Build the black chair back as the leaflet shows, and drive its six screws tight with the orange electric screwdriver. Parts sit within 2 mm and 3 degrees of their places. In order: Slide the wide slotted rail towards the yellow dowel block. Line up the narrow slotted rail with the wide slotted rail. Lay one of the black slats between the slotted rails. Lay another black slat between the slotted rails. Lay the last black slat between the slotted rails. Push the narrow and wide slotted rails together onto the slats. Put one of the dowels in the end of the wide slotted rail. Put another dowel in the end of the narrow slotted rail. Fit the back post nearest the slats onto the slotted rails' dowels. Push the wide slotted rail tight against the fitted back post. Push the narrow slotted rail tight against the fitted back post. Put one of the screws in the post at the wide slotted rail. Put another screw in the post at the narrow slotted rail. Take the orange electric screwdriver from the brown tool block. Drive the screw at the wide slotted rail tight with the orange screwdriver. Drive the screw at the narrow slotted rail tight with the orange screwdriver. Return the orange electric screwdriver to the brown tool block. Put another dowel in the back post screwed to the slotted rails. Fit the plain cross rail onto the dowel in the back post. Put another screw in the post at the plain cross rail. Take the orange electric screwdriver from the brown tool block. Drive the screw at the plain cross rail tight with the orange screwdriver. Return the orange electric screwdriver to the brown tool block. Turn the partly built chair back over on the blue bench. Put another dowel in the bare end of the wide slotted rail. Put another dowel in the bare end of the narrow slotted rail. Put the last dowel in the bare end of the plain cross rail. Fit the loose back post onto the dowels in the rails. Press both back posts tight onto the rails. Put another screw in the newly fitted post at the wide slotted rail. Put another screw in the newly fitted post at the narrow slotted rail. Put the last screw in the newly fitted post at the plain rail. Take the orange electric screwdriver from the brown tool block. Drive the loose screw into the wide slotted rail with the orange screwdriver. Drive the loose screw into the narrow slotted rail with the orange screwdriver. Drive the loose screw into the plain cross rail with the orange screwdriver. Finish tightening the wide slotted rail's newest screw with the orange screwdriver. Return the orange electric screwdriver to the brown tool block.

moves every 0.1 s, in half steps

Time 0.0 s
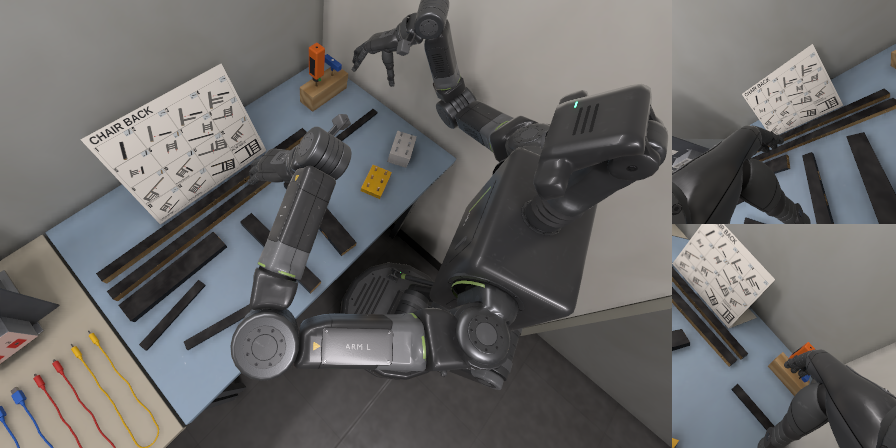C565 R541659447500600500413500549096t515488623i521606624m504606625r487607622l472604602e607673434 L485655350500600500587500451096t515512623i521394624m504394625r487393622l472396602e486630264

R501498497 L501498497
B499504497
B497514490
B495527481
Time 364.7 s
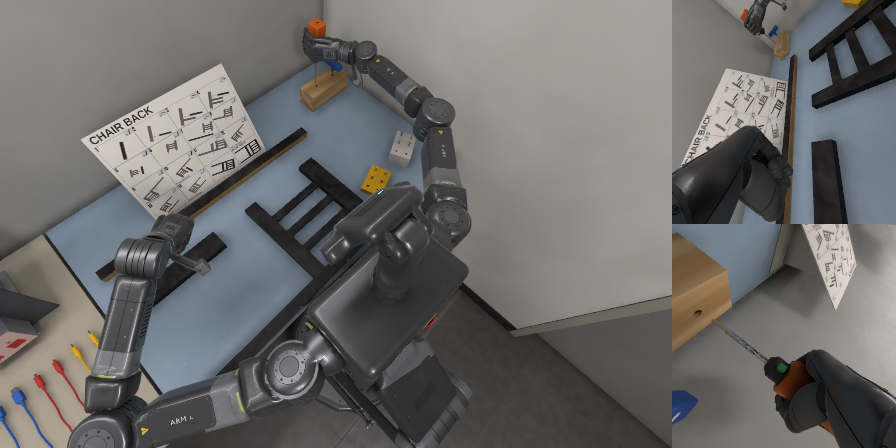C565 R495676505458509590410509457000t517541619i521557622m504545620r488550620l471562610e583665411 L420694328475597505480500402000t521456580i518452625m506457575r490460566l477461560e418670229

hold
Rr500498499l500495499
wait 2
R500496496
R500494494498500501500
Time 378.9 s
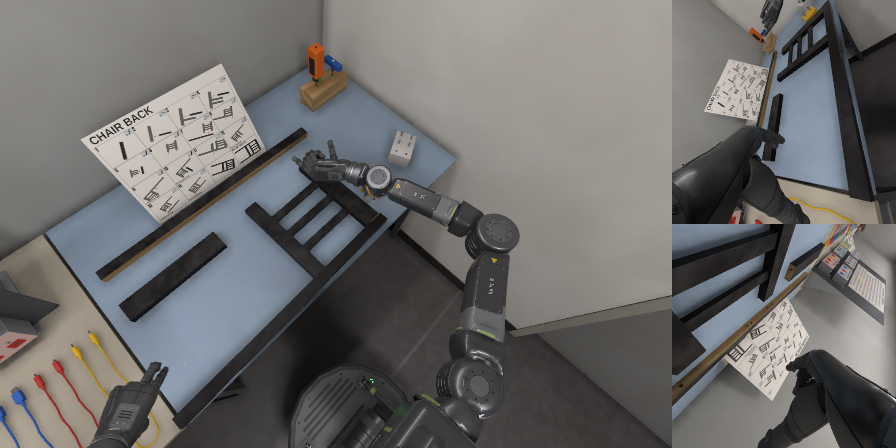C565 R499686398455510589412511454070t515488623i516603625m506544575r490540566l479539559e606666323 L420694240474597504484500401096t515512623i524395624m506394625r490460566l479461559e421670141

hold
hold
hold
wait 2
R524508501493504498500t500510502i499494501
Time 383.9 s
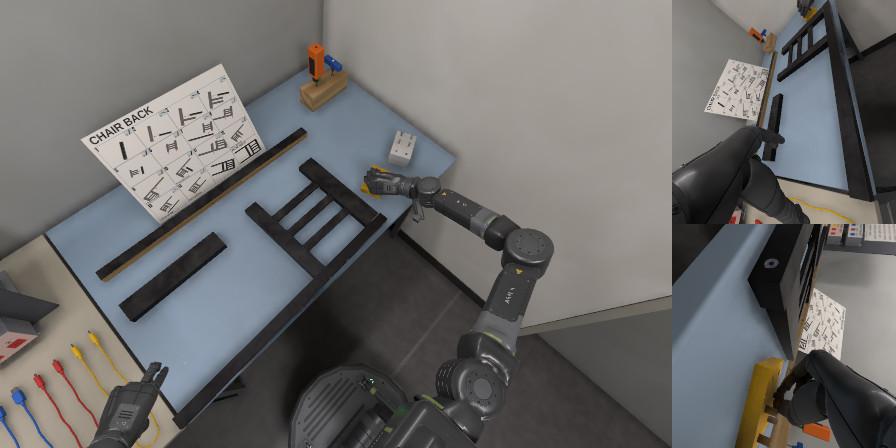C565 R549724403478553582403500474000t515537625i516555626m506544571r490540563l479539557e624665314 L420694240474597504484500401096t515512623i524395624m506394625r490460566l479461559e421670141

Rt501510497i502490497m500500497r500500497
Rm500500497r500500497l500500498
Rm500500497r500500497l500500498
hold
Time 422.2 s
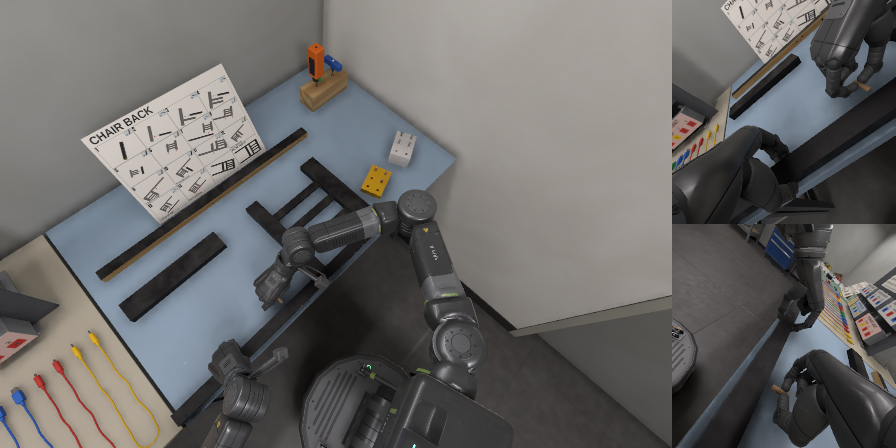C565 R477730301498600501431499428000t518537606i519555607m506545562r490543556l478542550e566676344 L456728262500600500571500430026t515475624i524433625m506434625r490457556l478458551e443693172

R509506490
hold
hold
hold
R502496495
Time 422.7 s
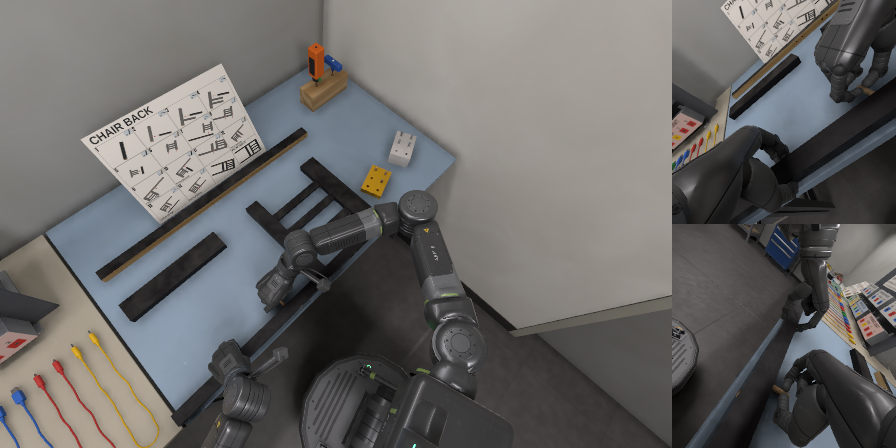C565 R478731300498600501431499428000t518537606i519555607m506545562r490543556l478542550e566676344 L456728262500600500571500430026t515475624i524434625m506434625r490457556l478458551e443693172

R504496494
R504496494
R504498494
hold
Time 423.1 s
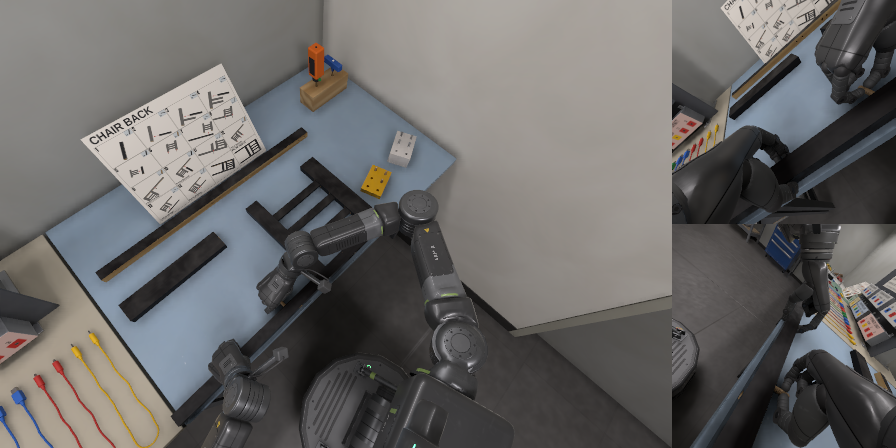C565 R478731300498600501431499428000t518537606i519555607m506545562r490543556l478542550e567676344 L456728262500600500571500430026t515475624i524434625m506434625r490457556l478458551e443693172

R505498496
hold
R504498494
Rt500503499i500495497
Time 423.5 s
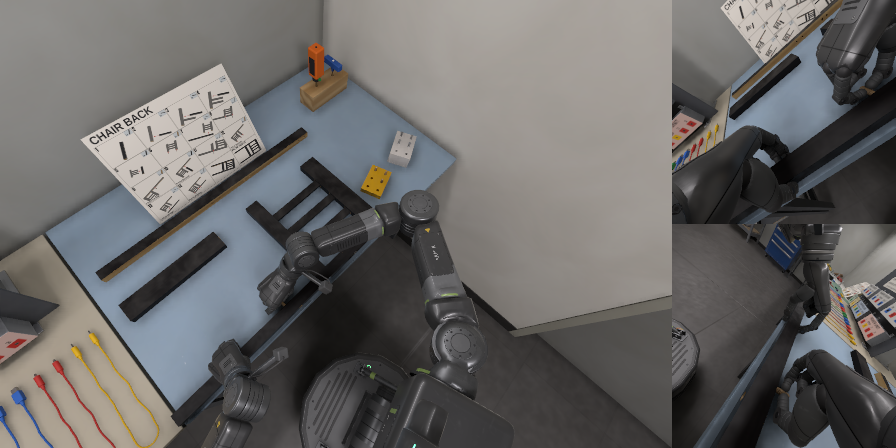C565 R479731299498600501431499428000t518537606i519555607m506545562r490543556l478542550e567676344 L456728262500600500571500430026t515475624i524434625m506434625r490457556l478458551e443693172

R504498494
hold
R504498494
hold
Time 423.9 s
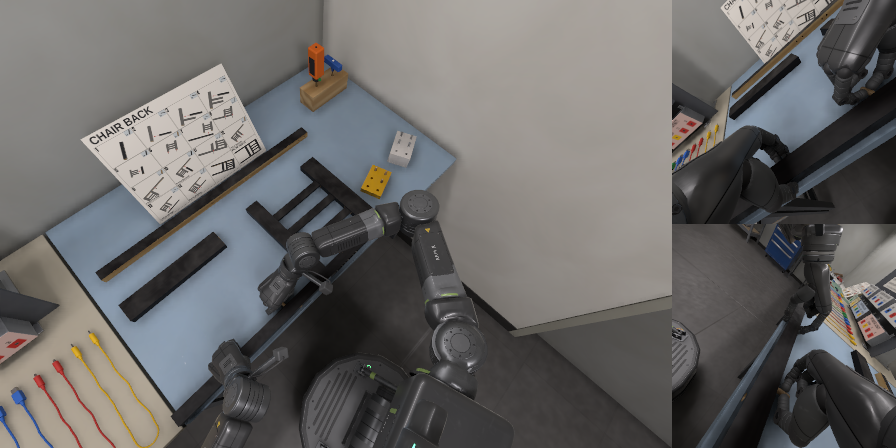C565 R479731299498600501431499428000t517537606i519554607m506545562r490543556l478542550e567676344 L456728262500600500571500430026t515475624i524434625m506434625r490457556l478458551e443693172

hold
hold
R503498497
hold
Lt504472491
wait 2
Rt501502500i501498499 Lt502485496i499507498m499507497
Rt500501500i500499500 Lt499500500i499500500m500501500
Rt500499500i500501500 Lt500501500i500499500m500499500
Rt500498500i499502500 Lt500501500i500498500m500498500
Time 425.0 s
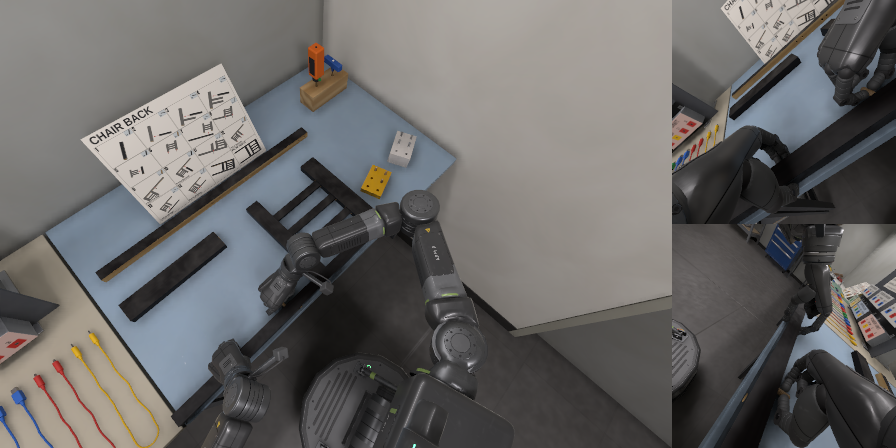C565 R480731299498600501431499428000t517536606i519555607m506545562r490543556l478542550e567676344 L456728262500600500571500430030t515478625i524432625m506433625r490457556l478458551e443693172

R501498497t500497500i499503500 Lt500501500i500498500m500498500
Rt500497500i499503500 Lt500502500i500497500m500497500
Rt500494501i499508500m500499504r500498504l501498502 Lt500508499i500492500m500492500r500501504l500501503
Rt500496500m500499506l501498505 Lt500507500m500492500
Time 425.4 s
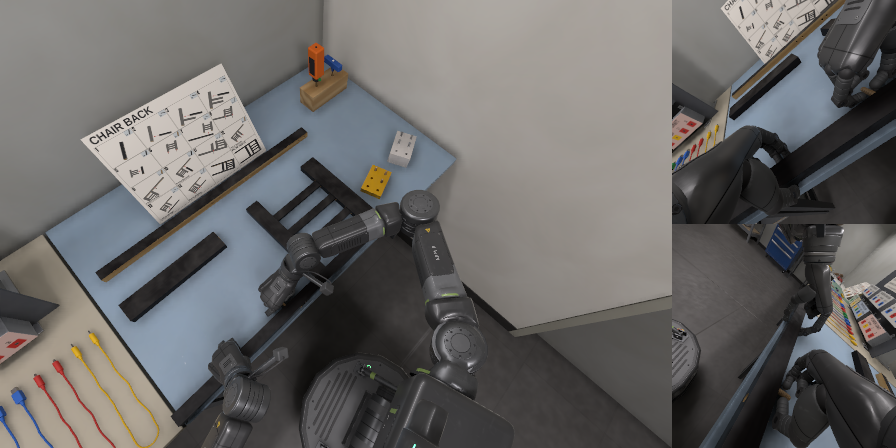C565 R480731298498600501431499428007t517531606i518561607m506544564r490542557l479540552e568676344 L456728262500600500571500430040t515482624i524427625m506427625r490458558l478459552e443693172

Rt501497500m500501507r500498507l500499504 Lt500504500r500502507l501502506
Rm500500506l500499506 Li500498500l501501503
Rm500500506r500500504 Lr500499503l501502503
Rm500499504r500500502l501499504 Lr500500502l501501503
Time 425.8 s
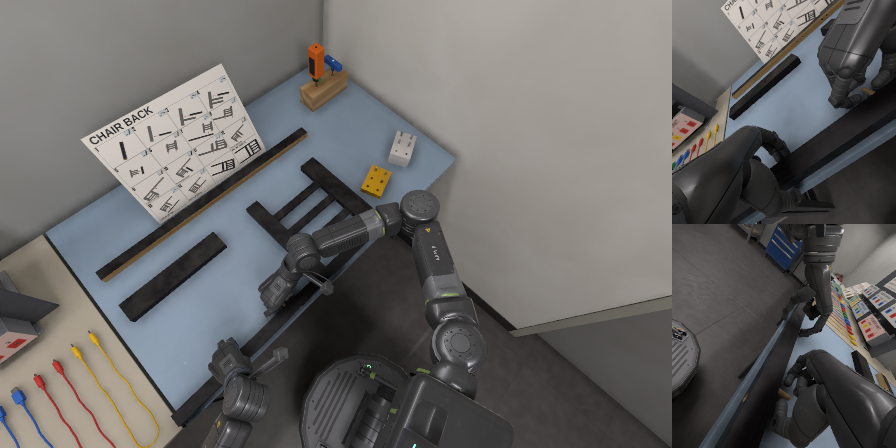C565 R480731299498600501431499428010t518529606i518564608m506544572r490541563l478539558e567676344 L456728262500600500571500430046t515484624i524423625m506423625r490459563l478460556e443693172

Rr500500502 Lr500500502
Rm500500501r500500502 Lm500499500
Lr500501501l500500501
R500488500 L499490498r500501501
R497470503r500499501 L499476498
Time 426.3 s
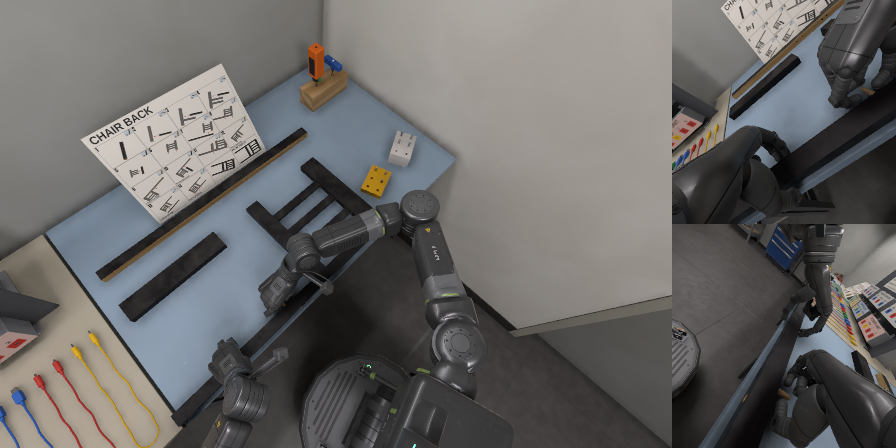C565 R480731299498600501431499428010t518529606i518565608m506544574r490541566l479539559e567676344 L456728262500600500571500430046t515484625i524423625m506423625r490459565l479461559e443693172

R490448508 L501458497
R485430510 L501448497
R487432510 L502452499
R490444508 L502464499
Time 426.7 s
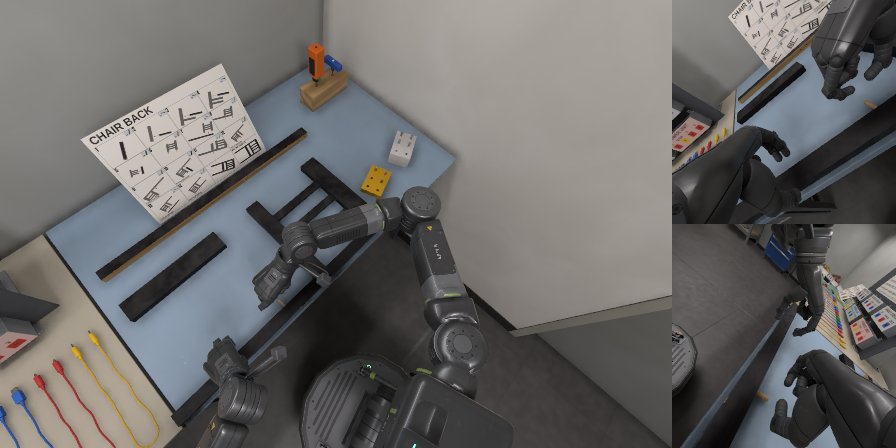C565 R477720301498600501431499428010t518529606i518565608m506544574r490540566l479539559e566672344 L456720262500600500571500430046t515484625i524423625m506422625r490460566l479461559e441689174

R493464505 L501476497
R496484501 L501488497
R499494498
hold
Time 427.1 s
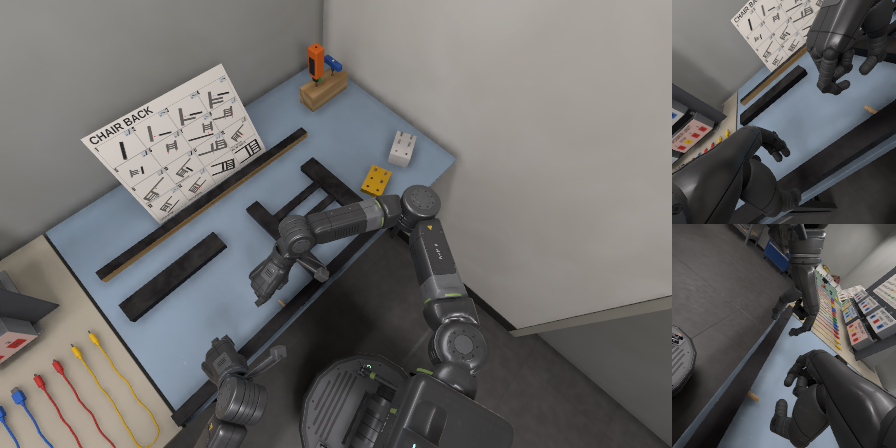C565 R476714302498600501431499428010t518529606i518565608m506544574r490540566l479539559e565671344 L456716262500600500571500430046t515484625i524423625m506422625r490460566l479461559e441688175

hold
Rt500499501i500501502m500500501
Rt500493509i499509511m499501512
Rt501478517i501524517m498510532
Rt500467516i504535514m499539547
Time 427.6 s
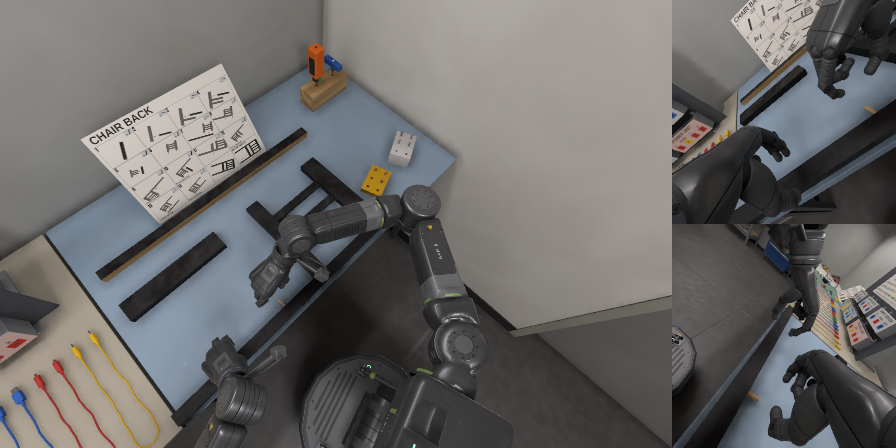C565 R476714302498600501431499428023t518522615i517575619m506544588r490540566l479539559e565671344 L456716262500600500571500430046t515484625i524423625m506422625r490460566l479461559e441688175

Rt498467508i504528506m501559538
Ri505514500m502547519
Rt498490498i504506498m502528502
Ri503503499m500511499
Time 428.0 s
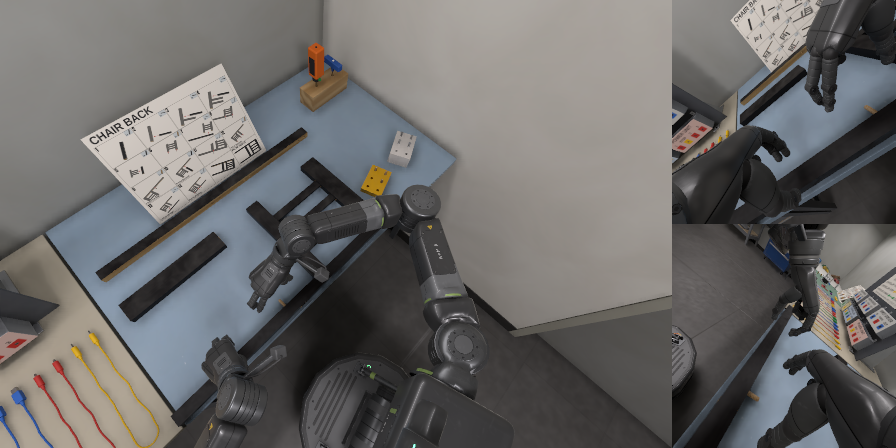C565 R476714302498600501431499428096t516489623i523604625m507602625r490540566l479539559e565671344 L456716262500600500571500430046t515484625i524423625m506422625r490460566l479461559e441688175

hold
hold
hold
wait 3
R505486507505506502500 L476496499500496500500t500501500i500498500m500499500
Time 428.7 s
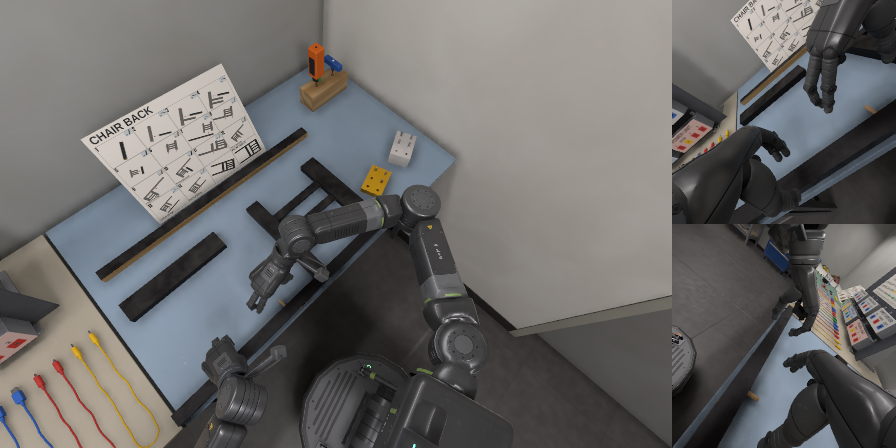C565 R476714302498600501431499428096t516488623i524606624m506606625r490540566l479539559e565671344 L456716262500600500571500430046t515484625i524423625m506422625r490460566l479461559e441688175

R509474516508512503500 L448494499500494500500t500506500i500493500m500493500
R513460527511520506500 L419494498500490500500t500512500i500487500m500488500
R516454535513524510500e540472503 L402494498500488500500t500514500i500486500m500486500e494484479
R517448536513526512500 L394492499501488502500e493482483
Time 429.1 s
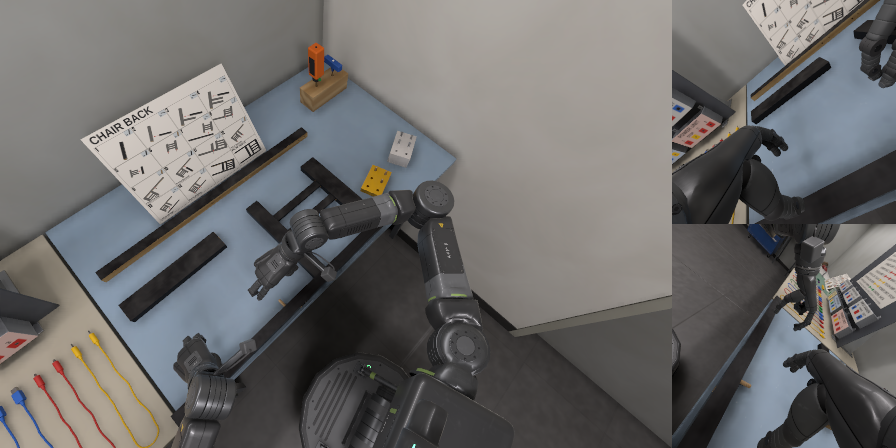C565 R479706309493599510421501439096t516488623i524606624m506606625r490540566l479539559e571667345 L438715263500600499576499435072t515496625i524410625m506410625r490460566l479461559e440686172

R517448536515526511500 L394490499501488502500e494484490
R516452535514524509500 L396492498503488501500e497488497
R515454533512522508500 L394492499503486501500
R511464523509518507500 L394492499501486502500
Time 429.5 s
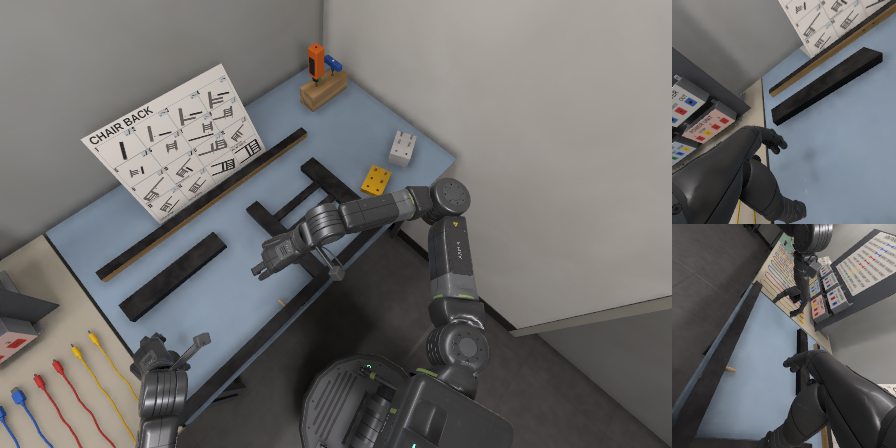C565 R482696317489597521411500454096t516488623i524606624m506606625r490540566l479539559e579662345 L416714263500600500582499443077t515499625i524407625m506407625r490460566l479461559e439683171

R508476514509512505500 L394494499501488502500
R505488507 L399492499501488502500
L402492498501488502500
R499496498500500500500 L425492500501490502500
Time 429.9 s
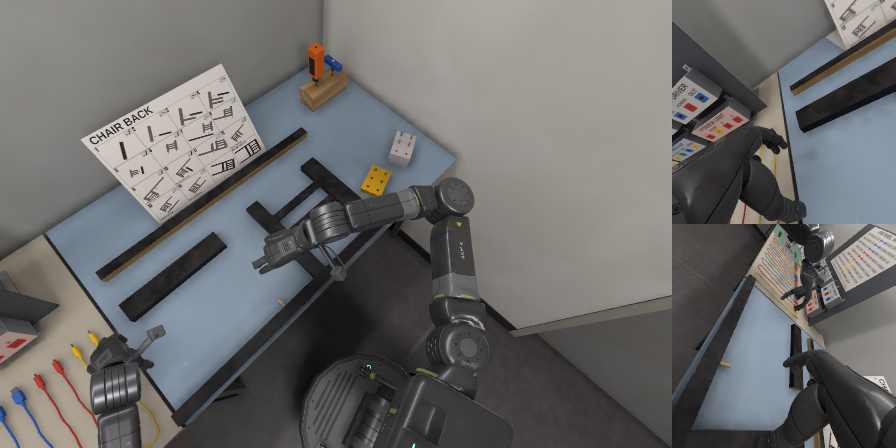C565 R482694319488596524410500457096t516488623i524606624m506606625r490540566l479539559e581662345 L395713264501600499586499450077t515499625i524407625m506407625r490460566l479461559e439680176

L450496498501494502500
R501498497 L476496499
hold
hold
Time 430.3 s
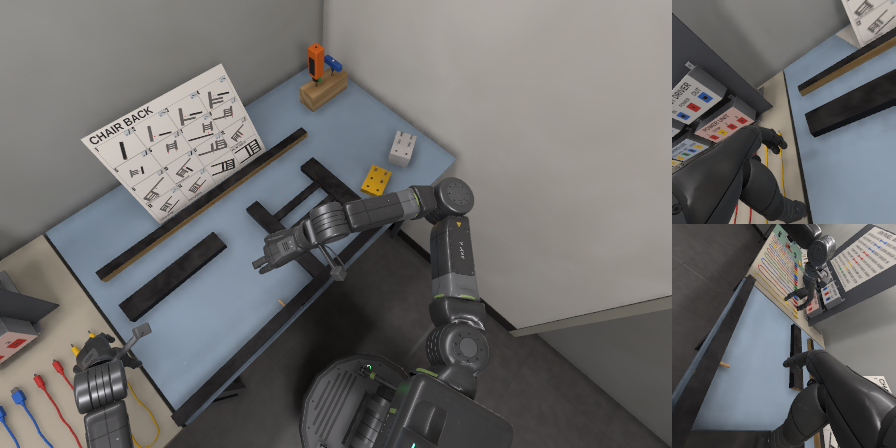C565 R482694319488596524410500457096t516488623i524606624m506606625r490540566l479539559e581662345 L390713264500600500587500451077t515499625i524407625m506407625r490460566l479461559e439679179

hold
hold
hold
B503499491
B508496475
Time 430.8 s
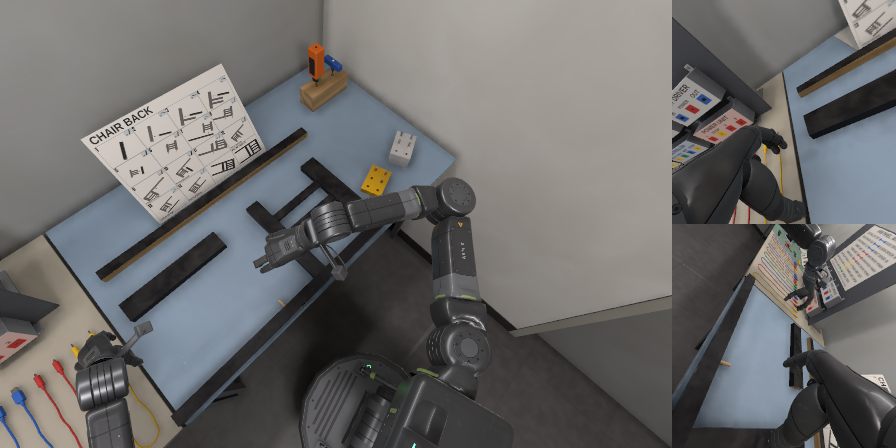C565 R484694320489596524409500459096t516488623i524606624m506606625r490540566l479539559e581662345 L390713267500600500586500450077t515499625i524407625m506407625r490460566l479461559e439679180

B513493456
B517490445
B519489440
L502496499500498500500 B518490443
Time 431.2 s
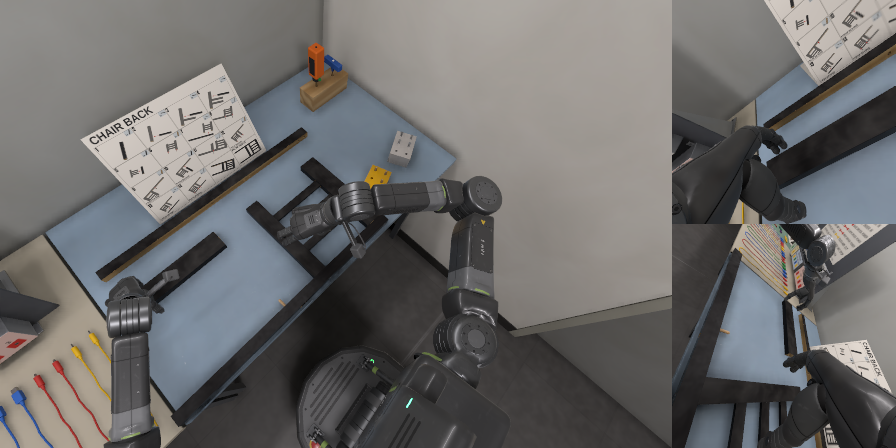C565 R499695339493597525403500474096t516488623i524606624m506606625r490540566l479539559e598662346 L398713301500600499577500436077t515499625i524407625m506407625r490460566l479461559e432679205

B515492453
B510495468
B504498487
hold
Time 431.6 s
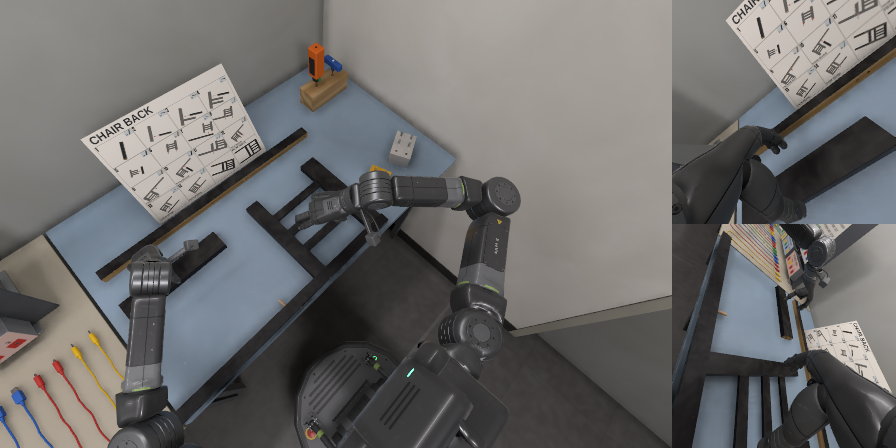C565 R507694346495597526402500481096t516488623i524606624m506606625r490540566l479539559e609662346 L404713317500600500573500431077t515499625i524407625m506407625r490460566l479461559e429679221

hold
hold
hold
R500498500 L500498500
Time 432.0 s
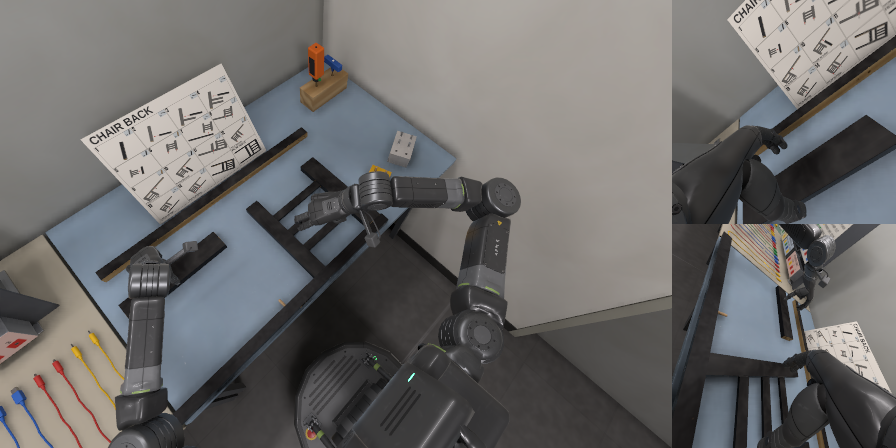C565 R507694346495596526402500481096t516488623i524606624m506606625r490540566l479539559e609662346 L404713316500600500573500431077t515499625i524407625m506407625r490460566l479461559e430679221

hold
R500496496 L501496497
L503498503
L505500507500502500500
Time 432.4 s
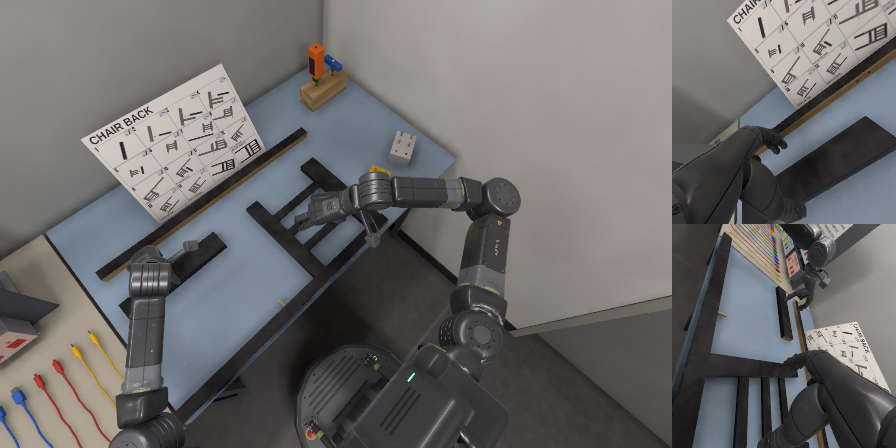C565 R507694346495596526402500481096t516488623i524606624m506606625r490540566l479539559e609662346 L404713317500600500573500431077t515499625i524407625m506407625r490460566l479461559e430679222

L504500505
hold
hold
hold
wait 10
